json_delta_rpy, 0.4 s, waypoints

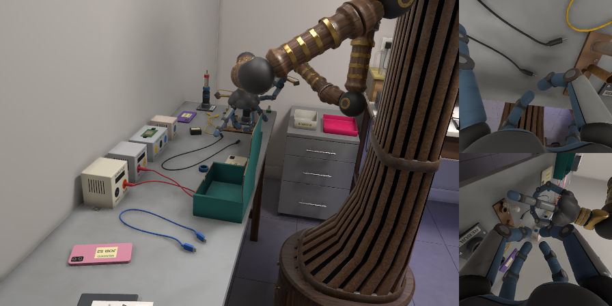R 475 -207 967, 45 77 -45, 64 7 76, 29, tips 0 -24 179, 24 0 179, 0 25 179, -25 1 179. L 518 -33 852, 0 -1 -100, 80 -61 0, 16, tips 0 18 163, 146 0 157, 0 -18 163, -145 0 159. Base. Camera 343 1539 1465, 13 -90 -42, -98 -16 5

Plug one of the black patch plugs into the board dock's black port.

{"right": {"position": {"x": 0.1, "y": -0.1, "z": -0.1}, "thumb": {"thumb_x": 0.0, "thumb_y": 0.0, "thumb_z": -0.5}, "index": {"index_x": -0.1, "index_y": 0.2, "index_z": 0.2}, "middle": {"middle_x": 0.1, "middle_y": -0.3, "middle_z": -0.1}, "ring": {"ring_x": 0.0, "ring_y": -0.1, "ring_z": -0.1}}, "left": {"position": {"x": 6.3, "y": 0.1, "z": -51.8}, "rotation": {"roll": 0.1, "pitch": -0.1, "yaw": -0.7}, "thumb": {"thumb_x": 0.0, "thumb_y": 0.2, "thumb_z": 0.2}, "index": {"index_x": 0.9, "index_y": 0.0, "index_z": -0.5}, "middle": {"middle_x": 0.0, "middle_y": -0.3, "middle_z": 0.2}, "ring": {"ring_x": -2.0, "ring_y": 0.0, "ring_z": -1.8}}}
